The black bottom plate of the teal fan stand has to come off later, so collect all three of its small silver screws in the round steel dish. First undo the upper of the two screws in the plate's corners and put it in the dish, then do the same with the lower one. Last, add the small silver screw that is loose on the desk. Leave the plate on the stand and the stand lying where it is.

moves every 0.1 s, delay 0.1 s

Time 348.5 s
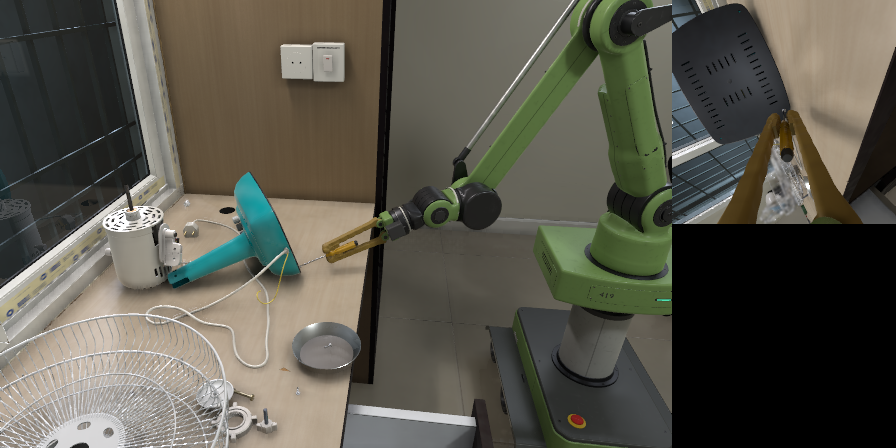C527 R495640481409536482536593505008e642518517

R497498501545481510500
R498498501546481510500
R498498500547482510500
R498498499546482510500
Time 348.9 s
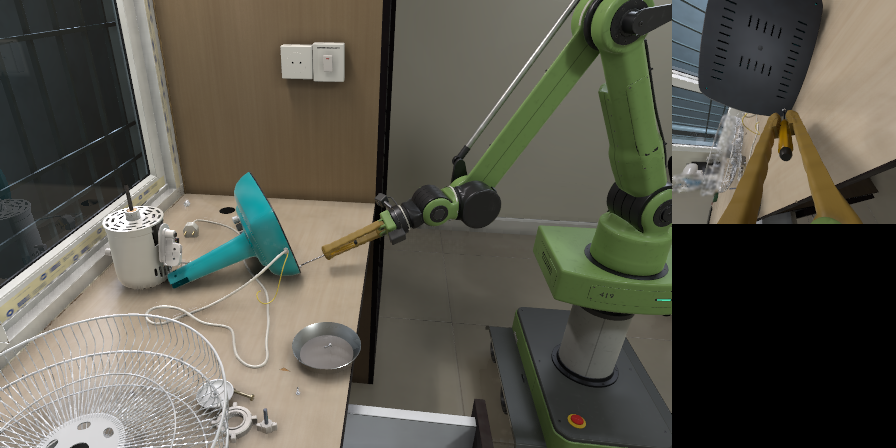C527 R494639481409536482514571569008e642518517

R498498499546481510500
R498498499539484508500
R499499500522491505500
hold
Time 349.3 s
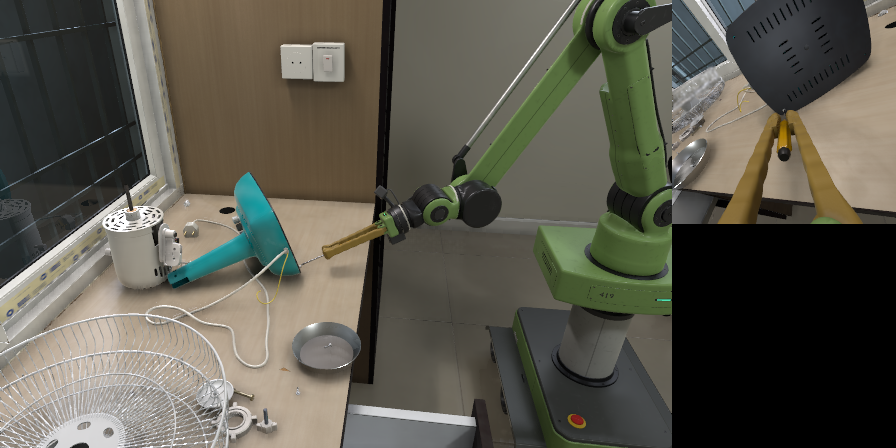C527 R494638480409537482489520597008e643517517

hold
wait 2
R501499502
R503498502497501499500
R503497503482507496500
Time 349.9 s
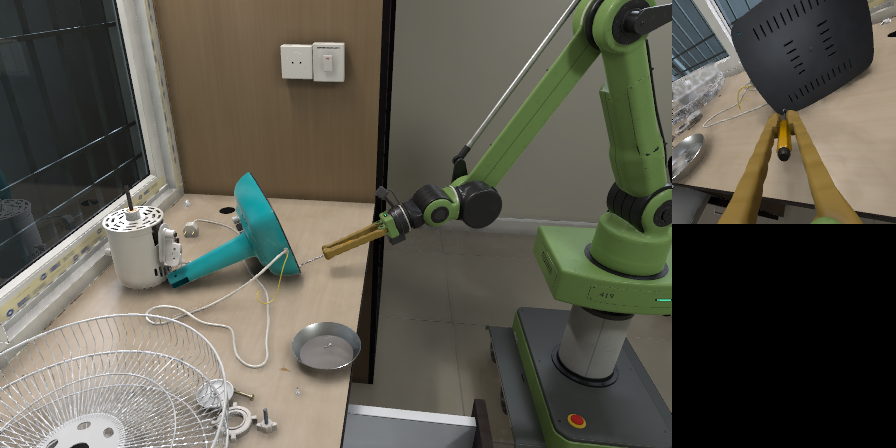C527 R494638480408536482488518598008e643517516

R501498503464514493500
R499500504455517491500
R499501504454518490500
R500501504454518490500
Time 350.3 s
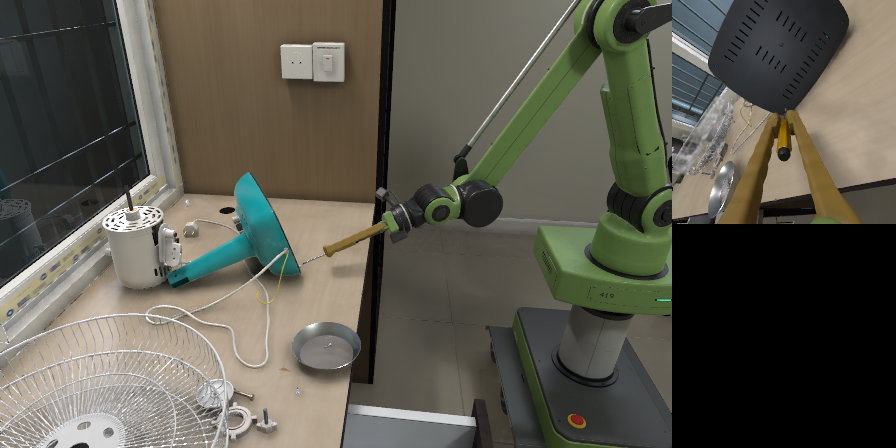C527 R495638481408536482510564576008e643517517

R501502504454518490500
R501502504454518490500
R501503503455518490500
R501503503456518491500
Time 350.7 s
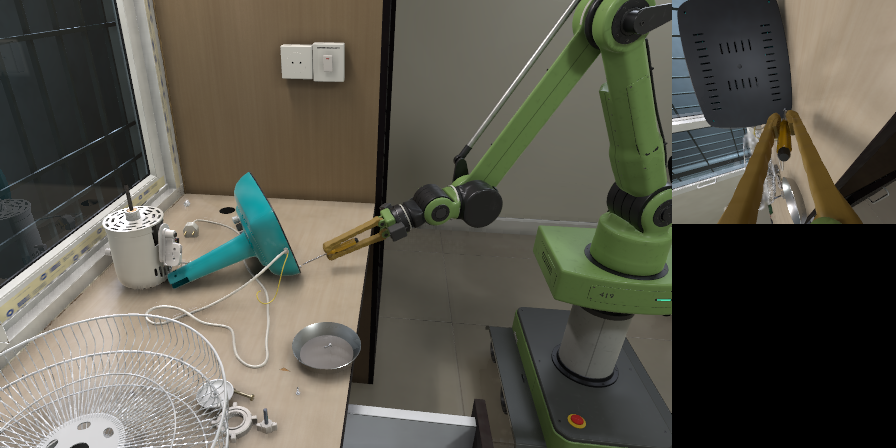C527 R495639482409536482534593515008e643517517

R501503502456518491500
R501502501455517491500
R501502500456517491500
R501502500456517490500
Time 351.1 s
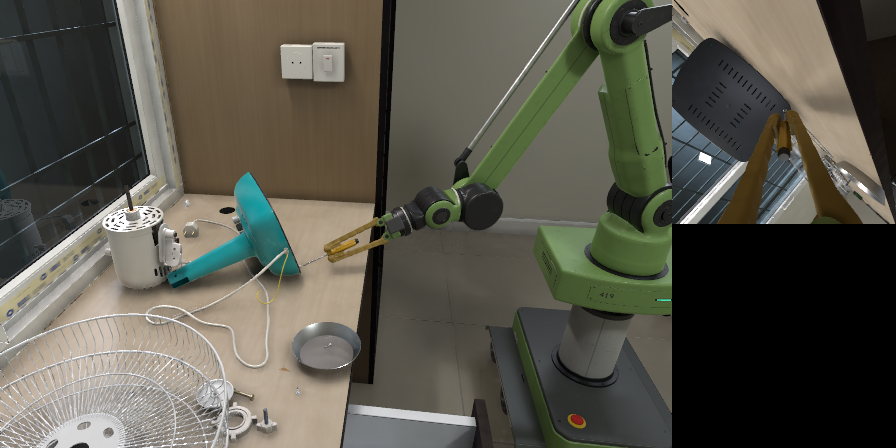C527 R496640482408536482540575448008e642518517

R501501500456517490500
R501501500456517491500
R501501499457517491500
R501500498457517491500
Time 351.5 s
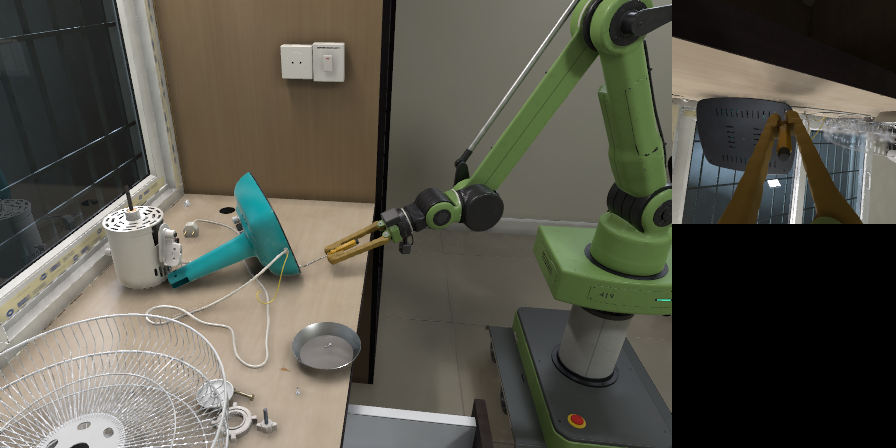C527 R496641481409536482527522406008e642518516

R501499498457517491500
R501499498458516491500
R501499499458516491500
R500499499457517491500
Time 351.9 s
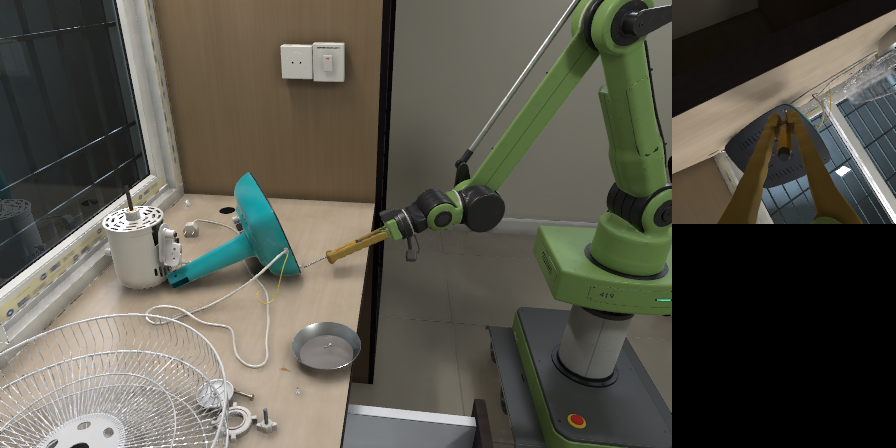C527 R496641480409537482502460408008e642518516

R500498499456517491500
R500497499456518491500
R499497499456517491500
R499497499456517491500
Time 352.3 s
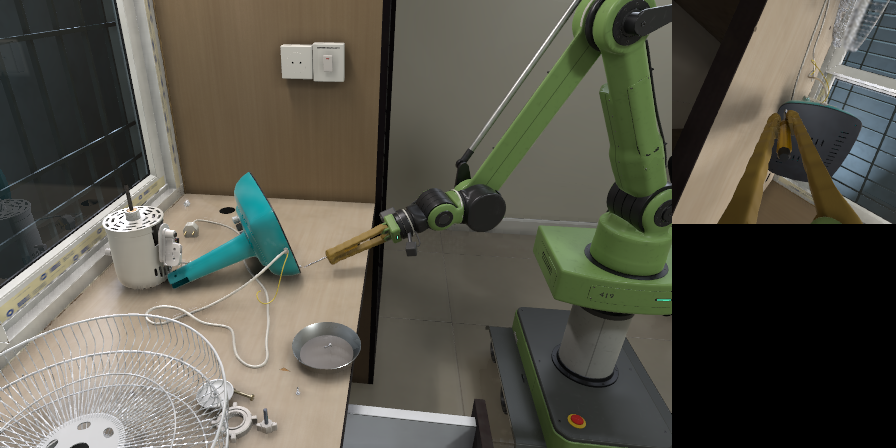C527 R497640478409537482476416452008e642518516

R499497501455518491500
R499496501456518491500
R498496502455518491500
R499496503454518491500
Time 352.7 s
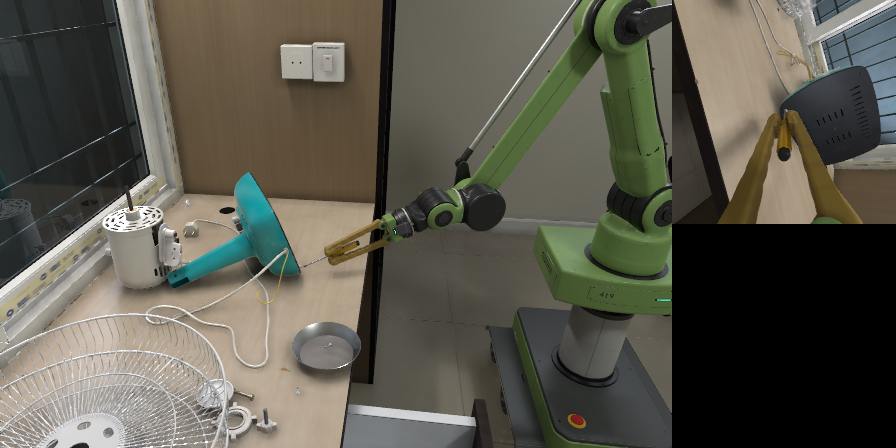C527 R496639478409536482460410520008e643518515

R499497503454518491500
R498497503454518490500
R498497504456517491500
R499498503472511494500
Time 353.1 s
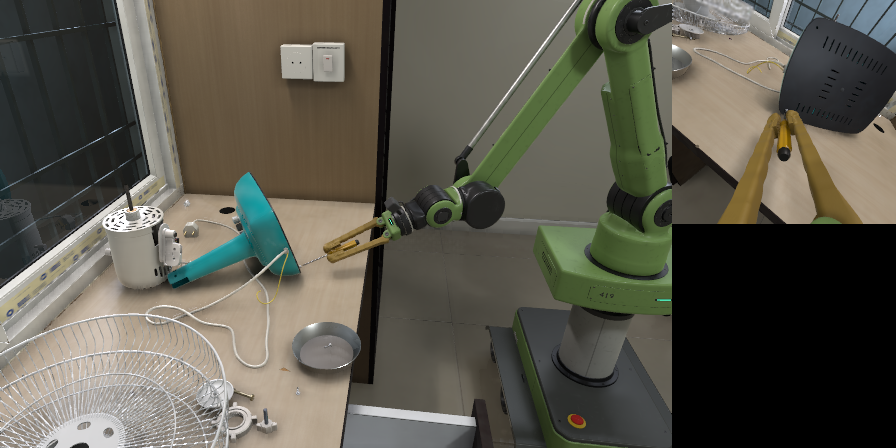C527 R495638478409536482465451579008e644517516

hold
hold
R500499502500500500500
hold
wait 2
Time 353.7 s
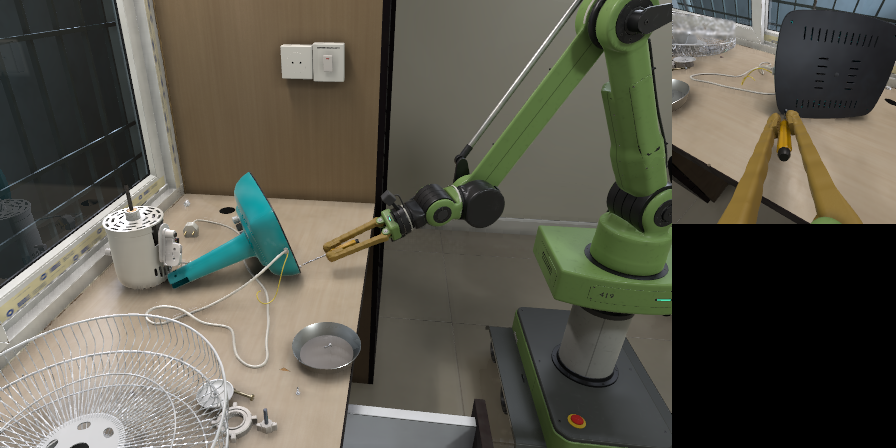C527 R495637479409536482469466589008e644517516

R498501503
R496502504
R496502503
R498500502
R498500502
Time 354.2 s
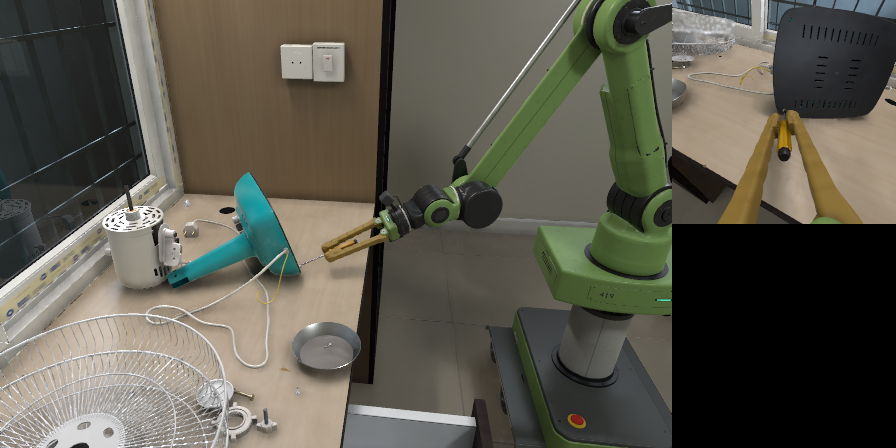C527 R494638479409536482469466589008e643517516

hold
R497501501
hold
hold
R500499502
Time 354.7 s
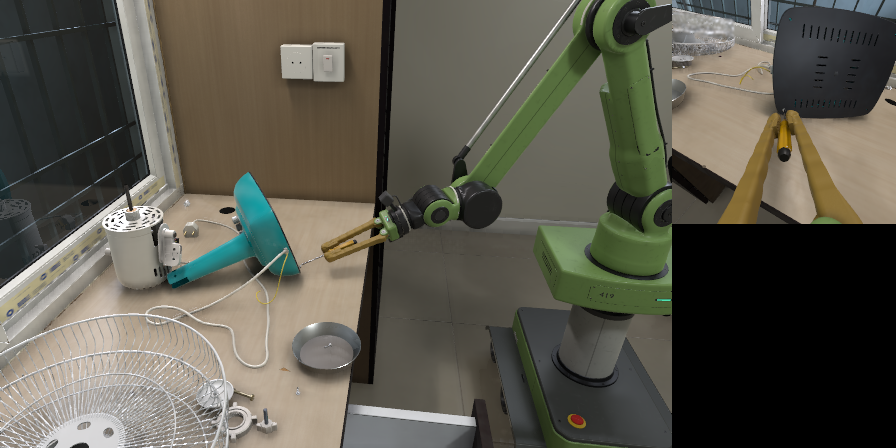C527 R494638479409536482469466589008e643518516

R502499502
R502498501
R502498499
hold
hold
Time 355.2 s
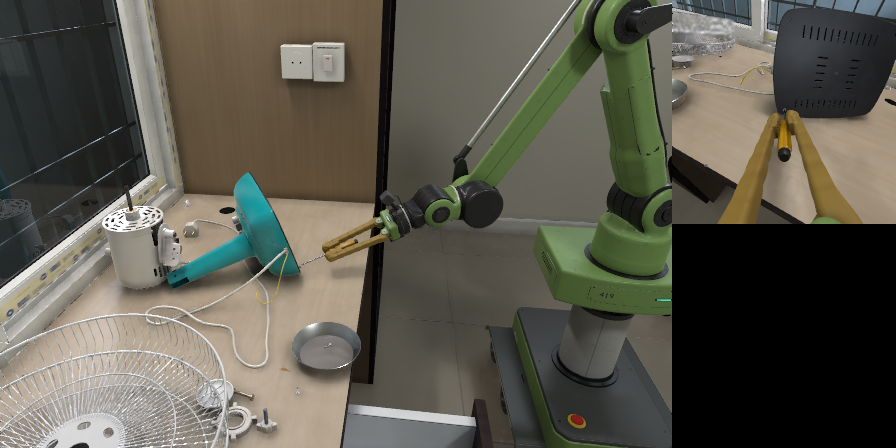C527 R495638479409536482469466589008e643517516

hold
hold
R499500502
R498500501
R498500501
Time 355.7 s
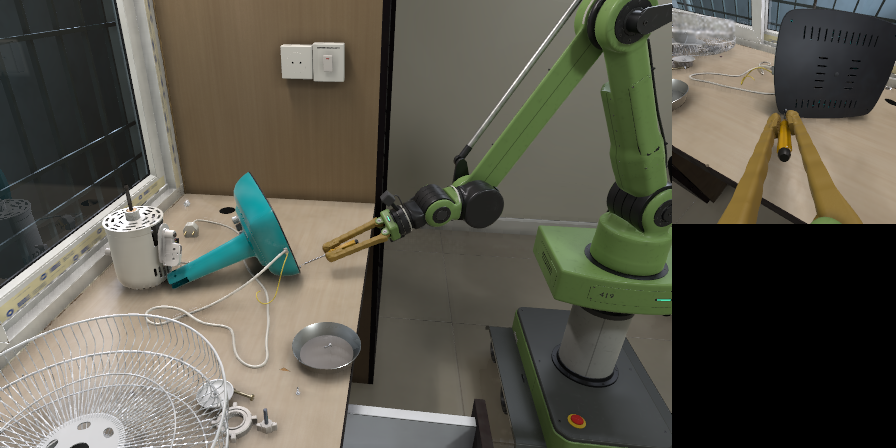C527 R495638479409536482469466589008e643517516

R498500501
hold
hold
hold
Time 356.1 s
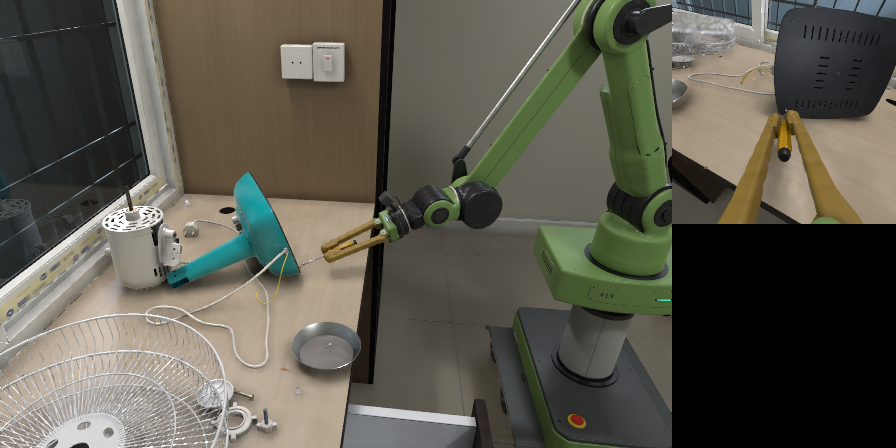C527 R494638479409536482469466589008e643518516

hold
R502499502
R503498503
R502499503
R499500504
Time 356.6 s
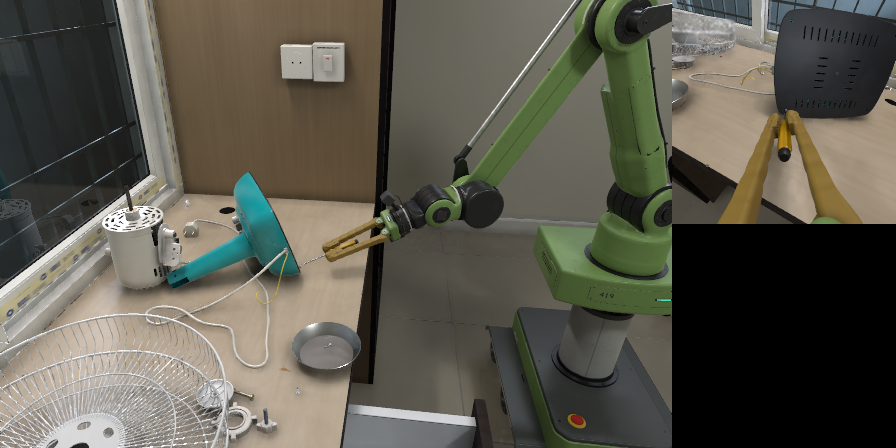C527 R495638479409536482469466589008e643517516

hold
hold
hold
R499500501
hold
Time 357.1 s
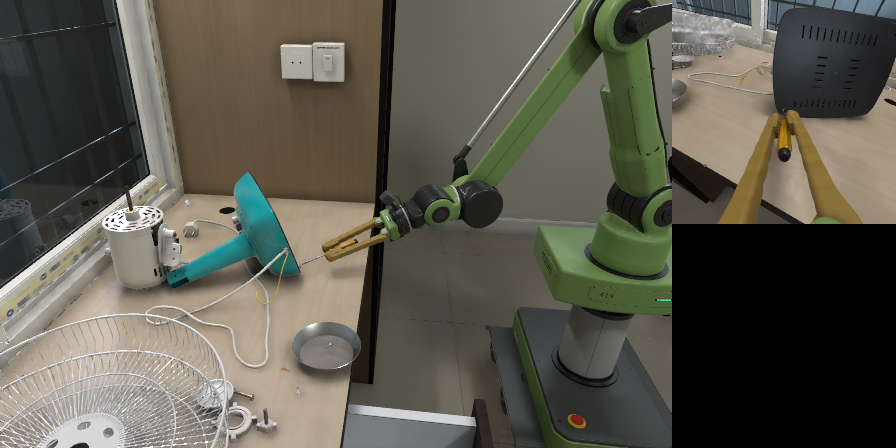C527 R495638479409536482469466589008e643517516

R498500502
R498500502
hold
hold
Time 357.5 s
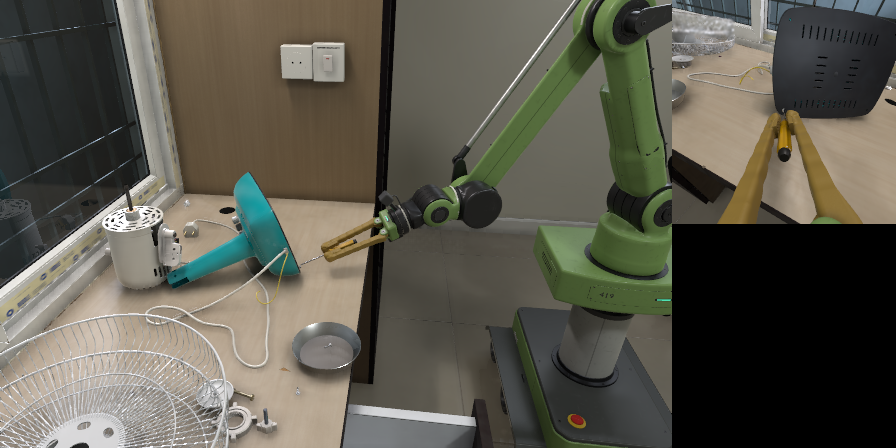C527 R494638479409536482469466589008e643518516

hold
hold
R498500501
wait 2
R500500502
R501500502
R503499503
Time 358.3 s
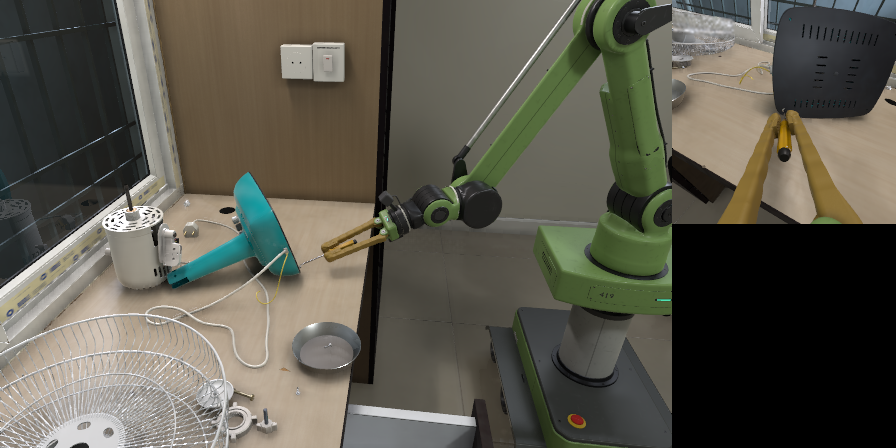C527 R494638479409536482469466589008e643518516

R504498503
hold
hold
hold
R500501501504499501500
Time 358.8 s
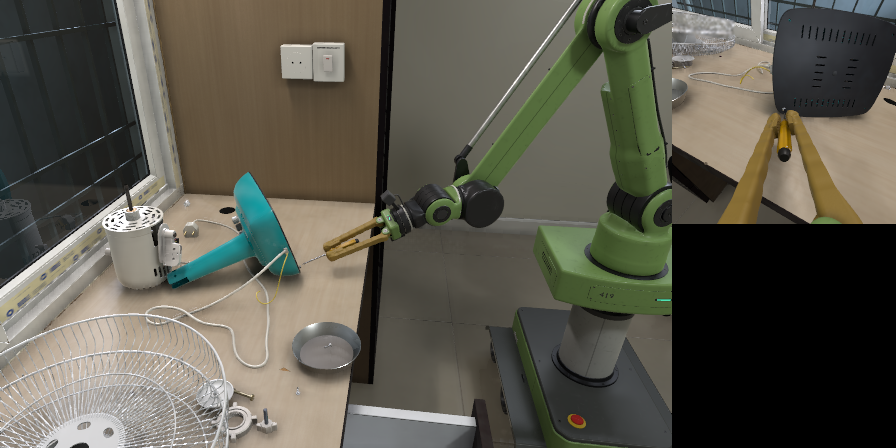C527 R495638480409536482469466589008e644517516

R501502500508498502500
R501501500507499501500
hold
hold
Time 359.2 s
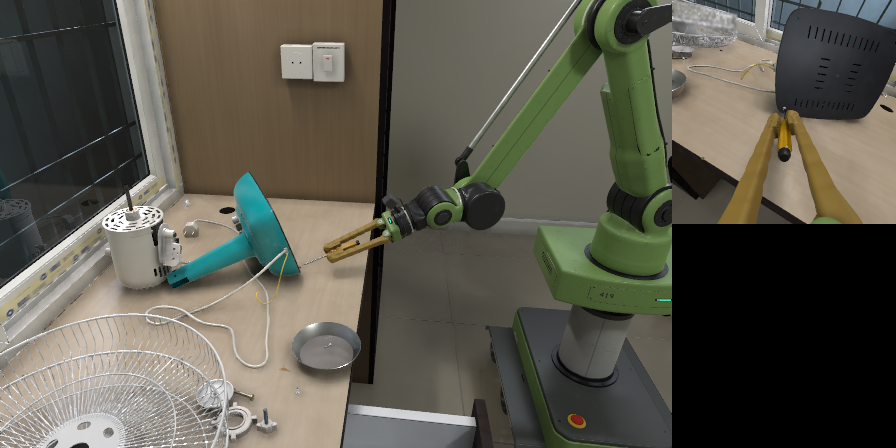C527 R496638479408536484468458585008e643517516

hold
R499500501
hold
R499500501
hold
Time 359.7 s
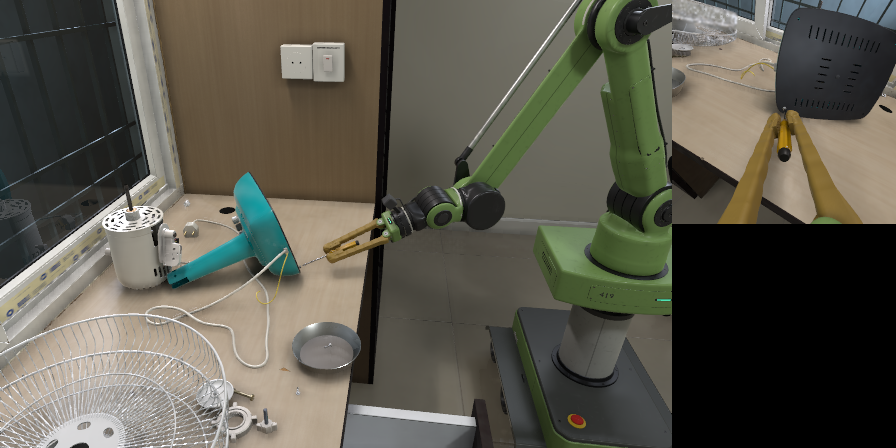C527 R495639479408536484468458585008e643517516

R499500501
R499500501
hold
R499500502
hold
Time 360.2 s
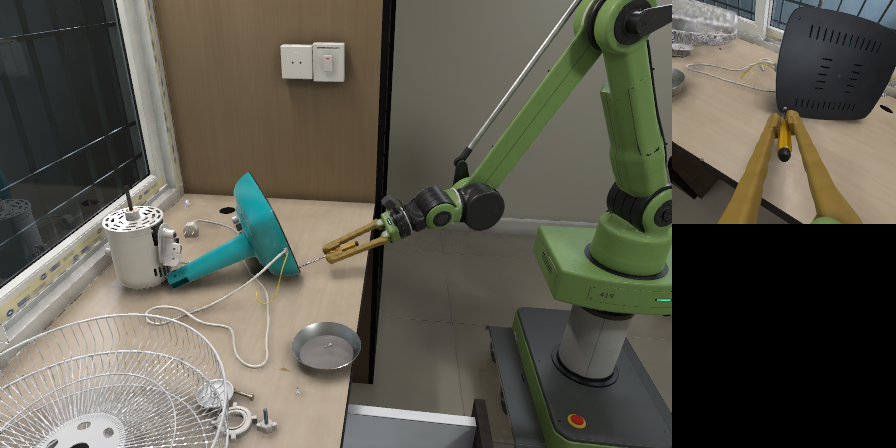C527 R495639479408536484468458585008e643518515

R498500501
hold
hold
hold
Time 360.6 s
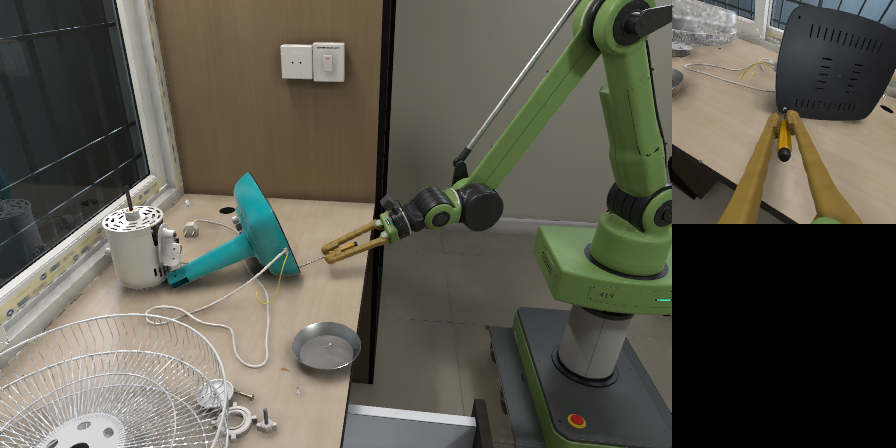C527 R494639479408536484468458585008e642518515

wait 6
R500499502500499500500
hold
hold
hold
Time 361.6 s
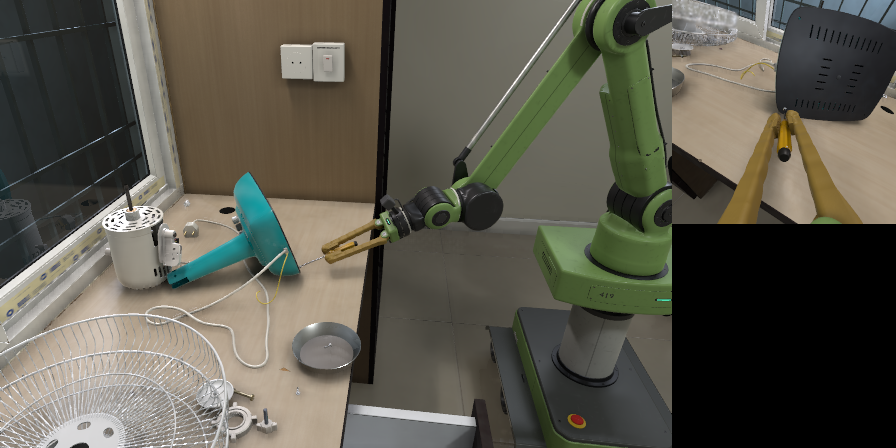C527 R494639479408536483468458585008e642518516

hold
R500498502
hold
R499500501
R498501501
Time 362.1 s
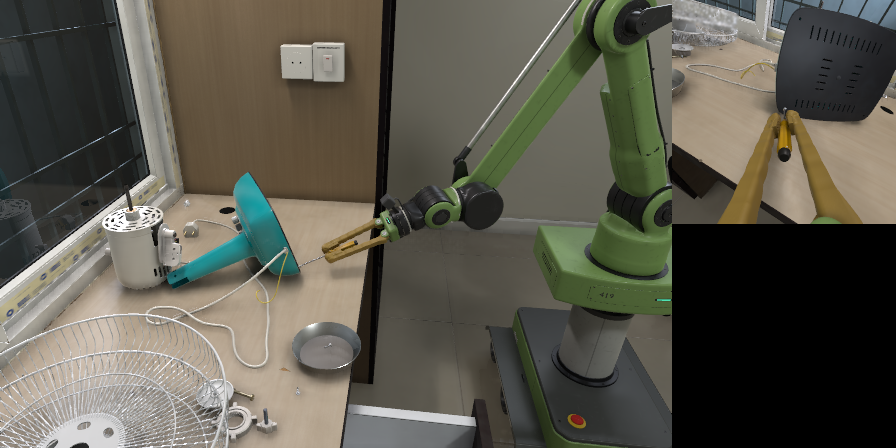C527 R494638479408537483468458585008e643518516

R498500501
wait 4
R498500501
hold
hold
hold
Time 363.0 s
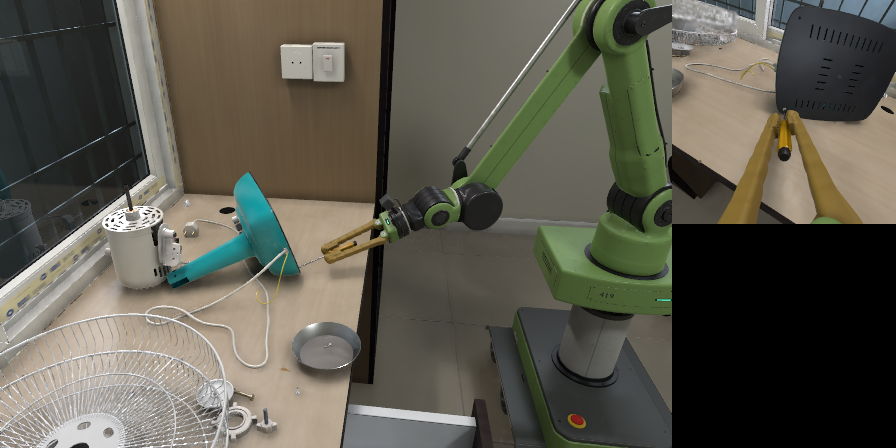C527 R494639479408537483468458585008e642518515

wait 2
R498500501518492504500
R499501500536485508500
R499501500544482509500
R499501500546482509500
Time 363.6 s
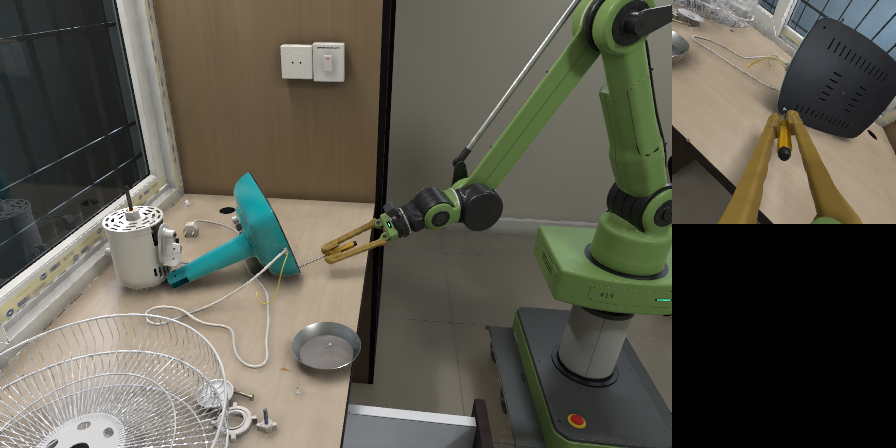C527 R494639479408536483462431561008e642518515

R499501501546482509500
R499502501546481509500
R499502502546481509500
R499501502545482508500
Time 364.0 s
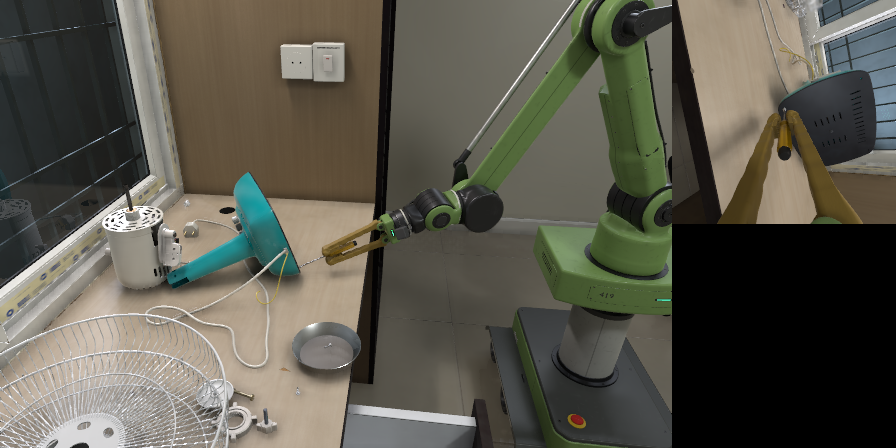C527 R495640479408536483465407494008e642518515

R499501502544483508500
R499501502532488506500
R498500502515494503500
hold
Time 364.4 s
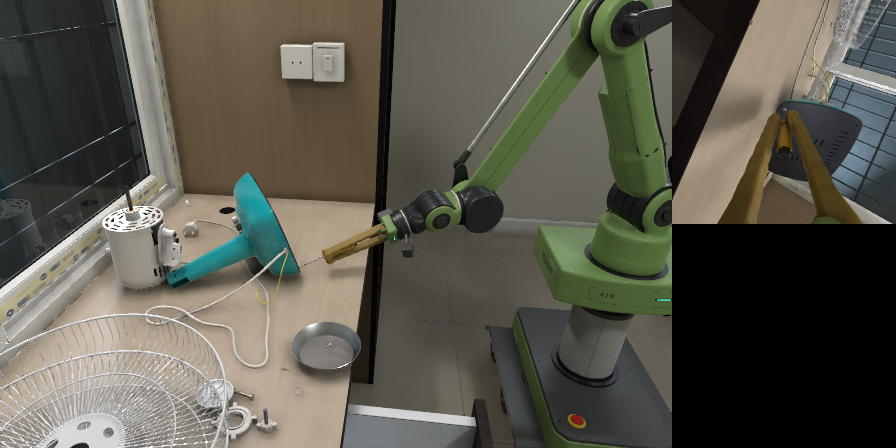C527 R495640479408536483480421442008e641518515

hold
hold
R499501502518493504500
R499501502536486507500
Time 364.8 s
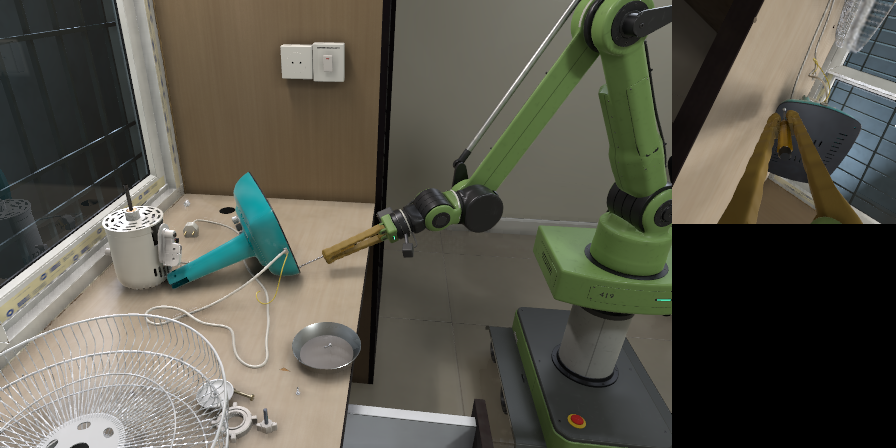C527 R495640479408536483481423439008e641518515

R498501503543483508500
R498500503544482508500
R498500503544482508500
R498500503544483509500
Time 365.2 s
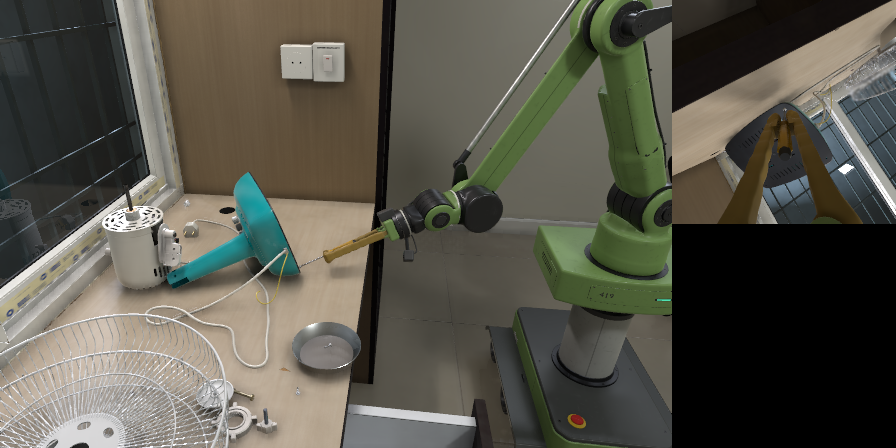C527 R495640479408536483508473404008e641518515

R498500503544483509500
R498499503544483509500
R498499503545483508500
R498499502545483508500
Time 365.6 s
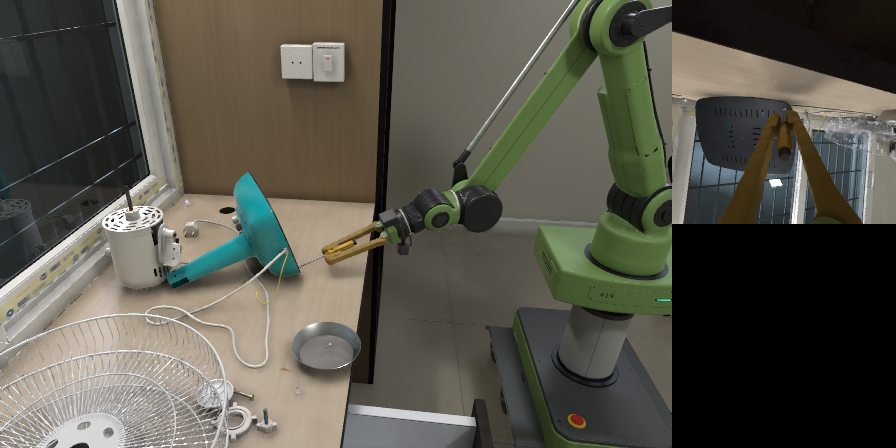C527 R494640480408536483531537412008e641519516

R498498502544482509500
R498498502544482509500
R498498502544482509500
R498498502544483509500
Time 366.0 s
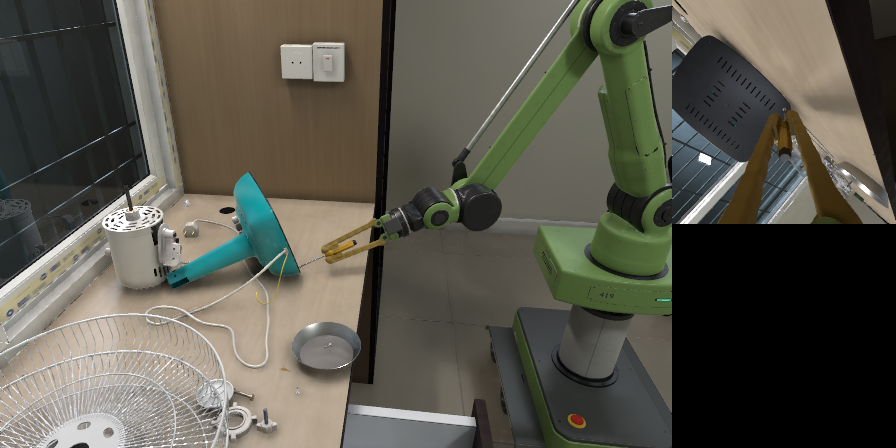C527 R494640480408536483540584463008e641518516

R498498501544483509500
R498498501544483509500
R498498501546482509500
R498498501546482509500
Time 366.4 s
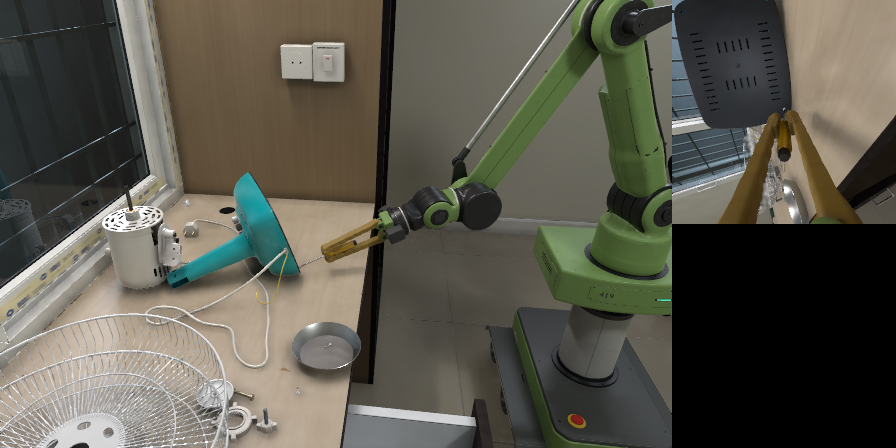C527 R494639480408536483530590531008e642518516

R499499500546482509500
R499499500546481509500
R499499500546481509500
R499499500546482509500
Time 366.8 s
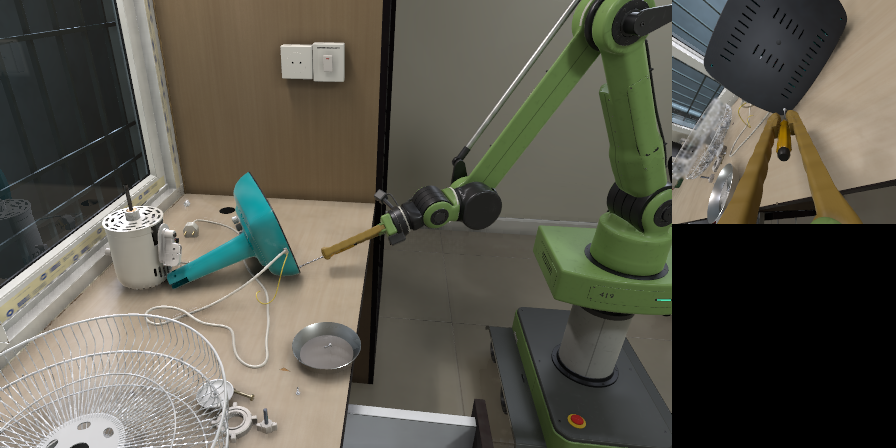C527 R494639480408536483504551586008e642518516

R499500500539485508500
R499500500522491505500
hold
hold
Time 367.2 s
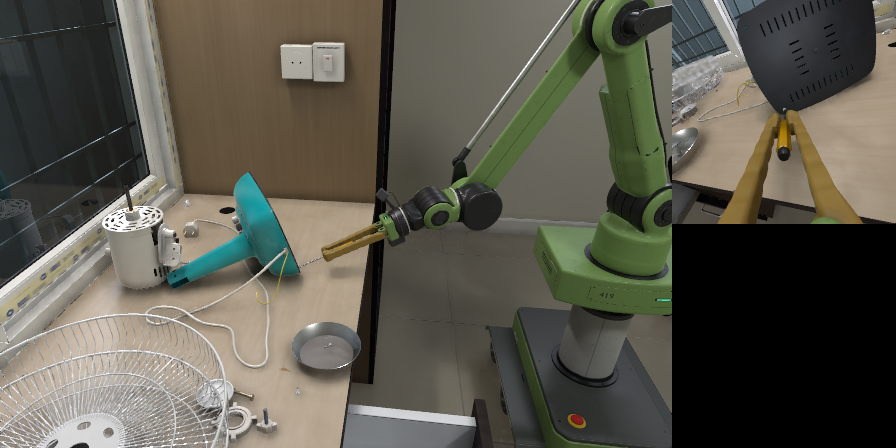C527 R494639479408536483485508599008e642518516

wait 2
R501498502
R504497502497501499500
R503498503482507496500
R501499503465513493500
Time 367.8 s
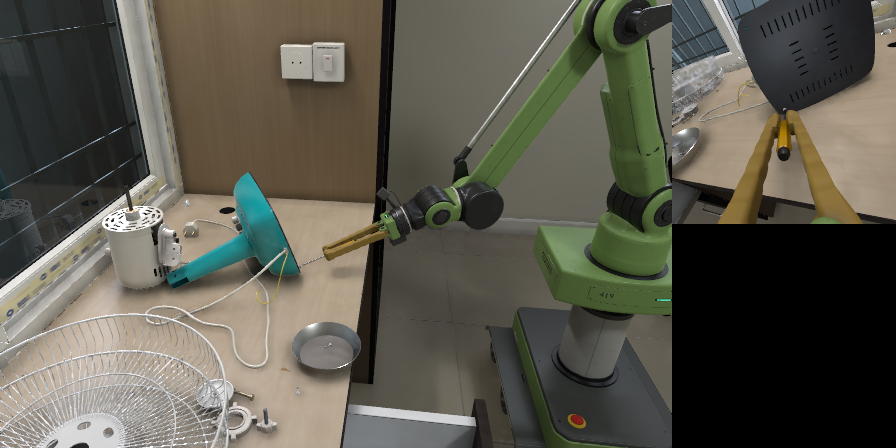C527 R495638480408536483487512598008e643517516

R499500503456517492500
R500500503454518491500
R500501503454518491500
R500501504455518491500
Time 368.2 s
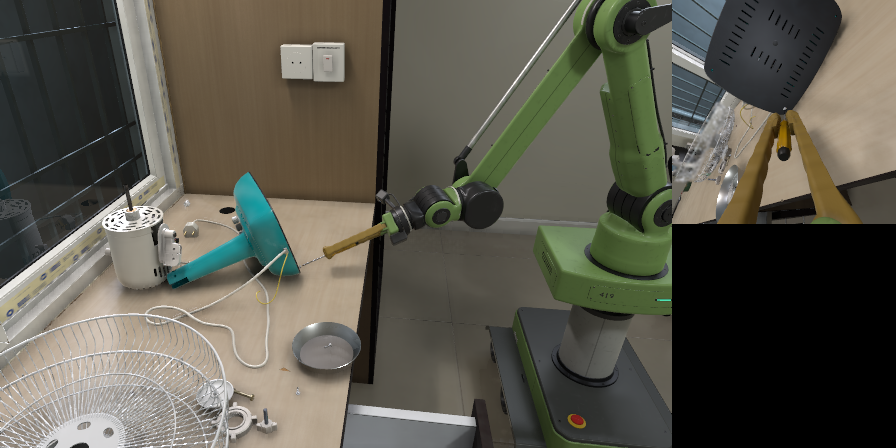C527 R495638480408536483514569571008e643517516

R500501503456517491500
R501501503455517491500
R501502502456518491500
R501502502456518491500
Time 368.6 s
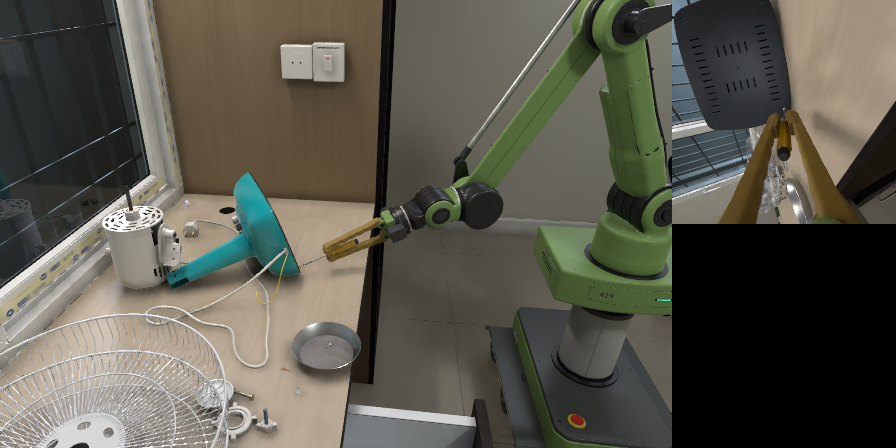C527 R495639481408536483535593509008e643518516

R501501501456517492500
R501501501455517492500
R500501500455517491500
R500501501455518491500
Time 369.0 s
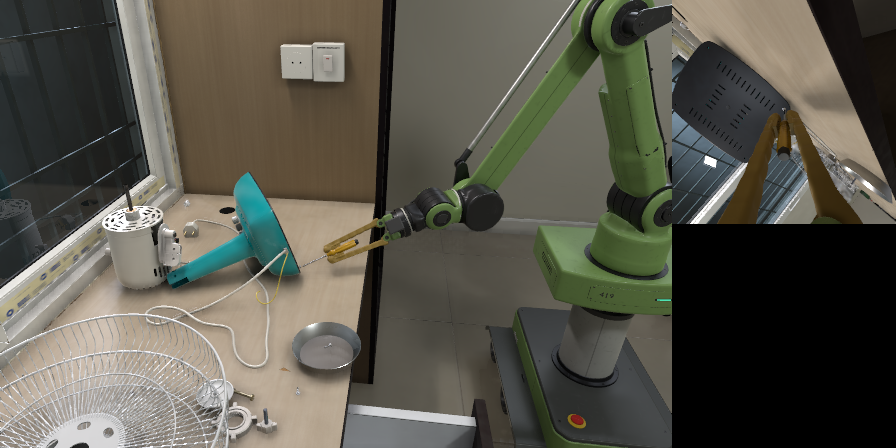C527 R495640481408536483539573443008e642518516

R501501500456517491500
R501501500456517491500
R501500500455517491500
R500500499455518492500
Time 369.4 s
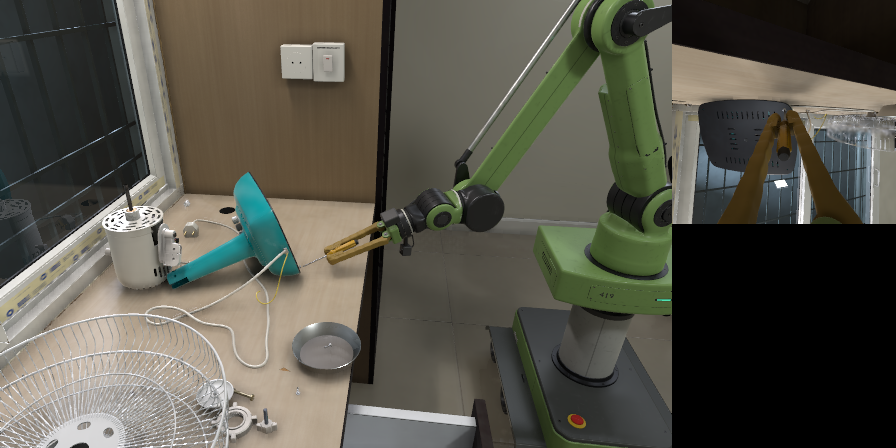C527 R496640480408536483524517404008e642518516

R500499499456518492500
R500499499456517491500
R501499500455517491500
R500499500455517491500
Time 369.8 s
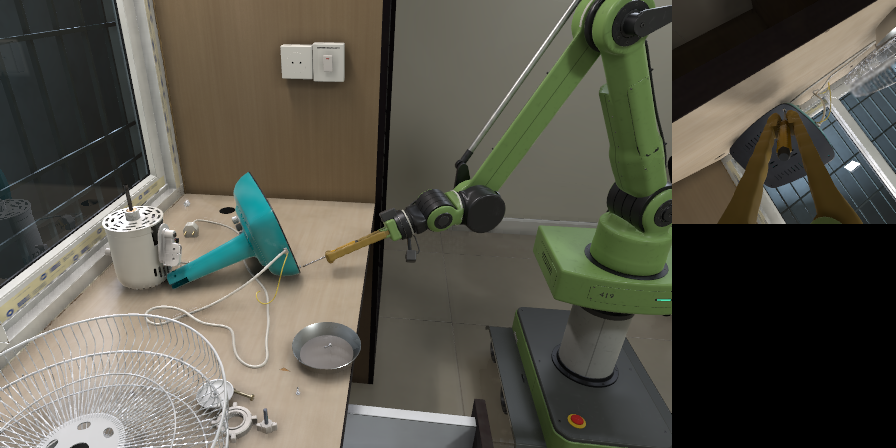C527 R496640479408536483498453412008e642518515

R500498500456517492500
R499497500455518492500
R499497500455518491500
R499498501456517491500
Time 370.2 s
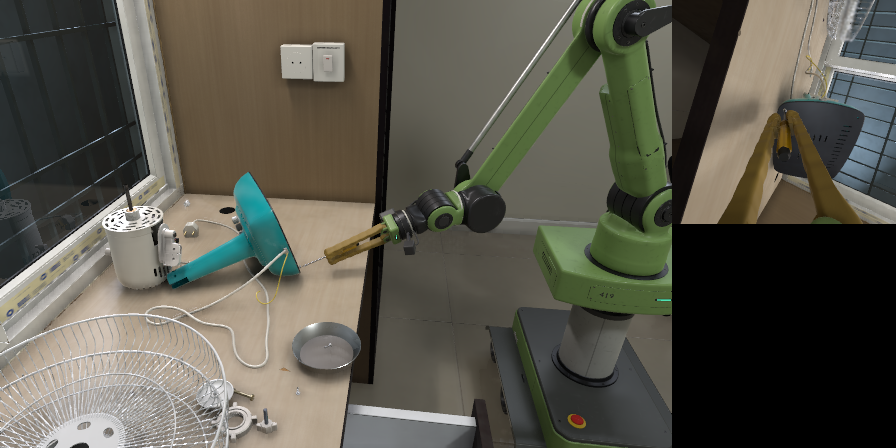C527 R496640478408536483472412462008e642518515

R500498502456517492500
R499498502455518492500
R499497502455518492500
R499497502455517491500
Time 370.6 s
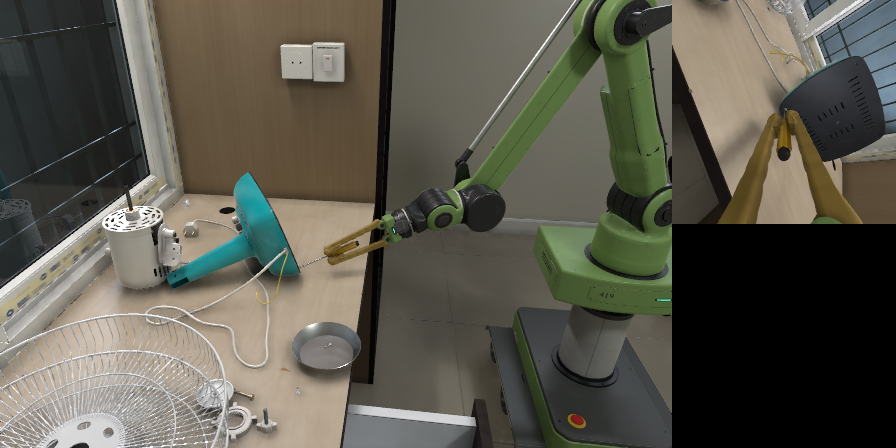C527 R495639478408536483460413531008e643518515

R499497503455517491500
R499498503457517492500
R499499502473511495500
R500499502489504498500
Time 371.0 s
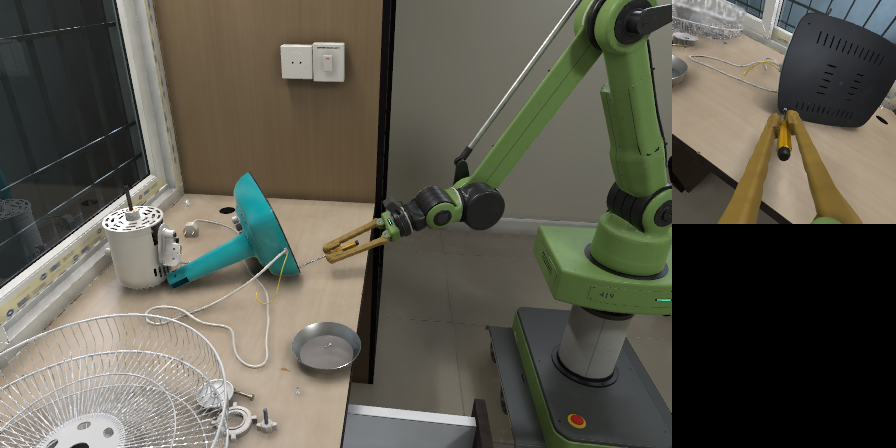C527 R495638479408536483467454583008e643517516

hold
hold
hold
R498500501
R497501501
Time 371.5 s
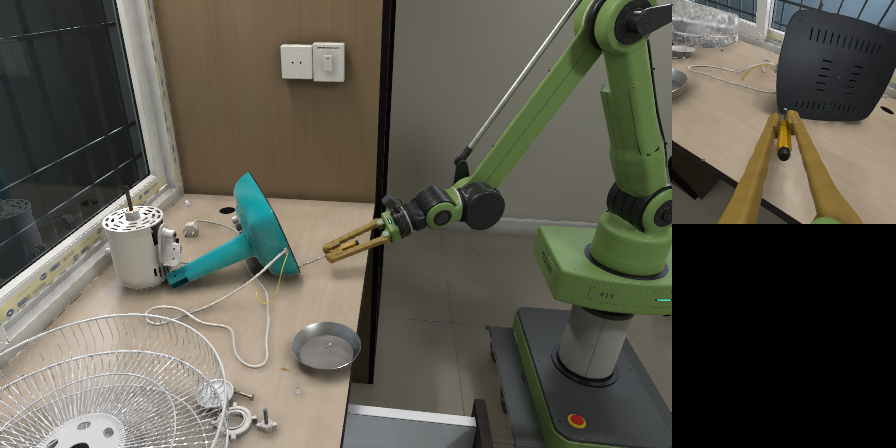C527 R495638479408536483468458585008e643517516

R497501502
R497500502
hold
R497501501
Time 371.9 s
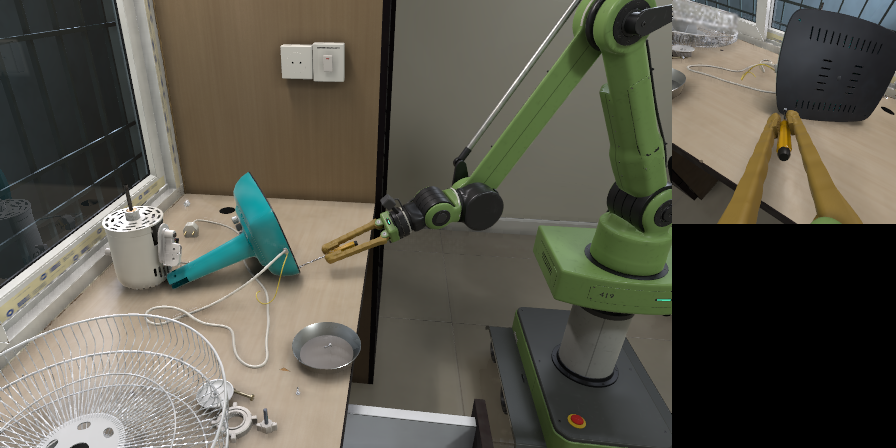C527 R494638479408536483468458585008e642518516

R497501501
hold
hold
R497501501519493503500
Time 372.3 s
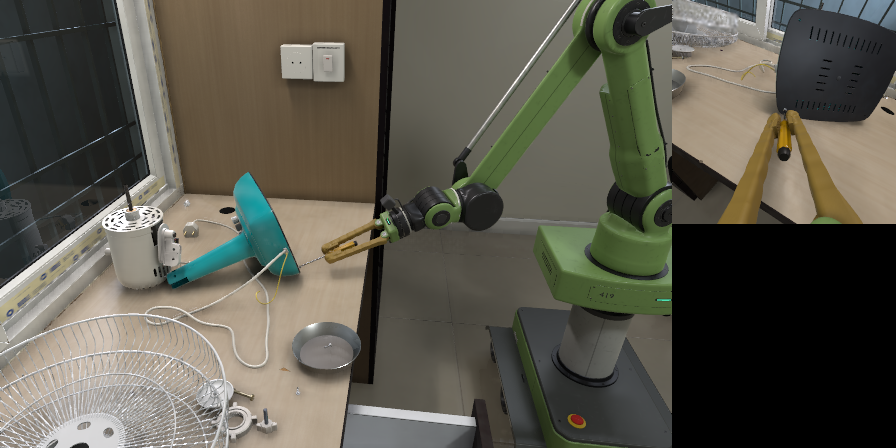C527 R494638479408536483468458585008e642518515

R498502500537486507500
R498503500545482508500
R498503501546481508500
R498503501546481508500
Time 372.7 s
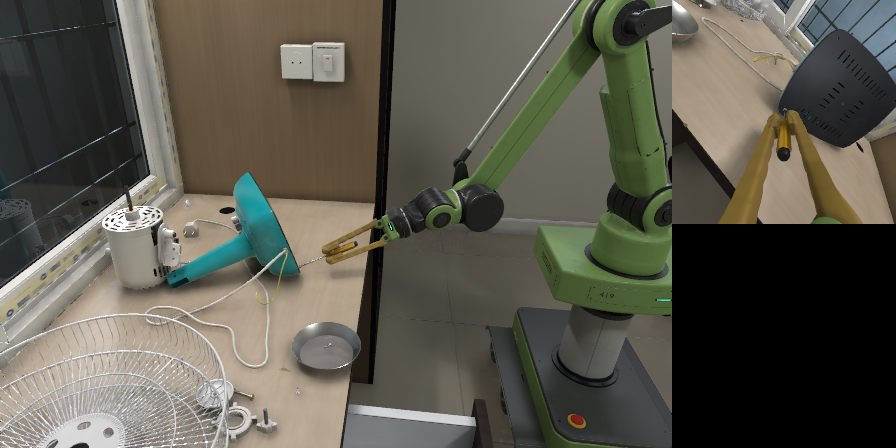C527 R495639478408536483461421546008e642518515

R498503501546482509500
R498503501546482509500
R498502502546482508500
R497502502545482508500
